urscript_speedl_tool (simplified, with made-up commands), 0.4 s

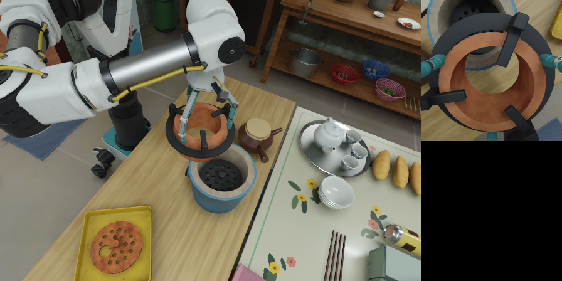R 20 508 443, 0 100 1, -100 0 7, 142, tips 0 -76 199, 67 40 200, -67 40 200. Camera 1539, 7 80 60, 100 -9 0

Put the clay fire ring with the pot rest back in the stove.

speedl(in_tool([0.086, -0.134, 0.036, 0.00, 0.00, 0.00]), a=5)
rq_move(70)
set_thumb([0.000, 0.000, 0.000])
set_index([0.000, 0.000, 0.000])
set_middle([0.000, 0.000, 0.000])
